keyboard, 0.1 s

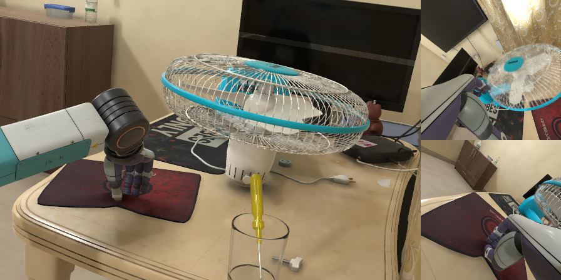R -121 387 871, 1 99 13, 4 -13 99, 2, tips 16 43 118, 20 62 123, 4 60 121, -13 59 120, -28 60 108. L -103 21 1080, 0 100 0, -92 0 -40, 93, tips 15 10 122, 21 -103 119, 4 -105 123, -13 -106 119, -28 -102 98. Camera 402, 3 29 96, 99 -12 0

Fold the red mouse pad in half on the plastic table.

R> d1 r1 x2 index 0 -1 0 middle 0 -2 0 little 1 -1 0
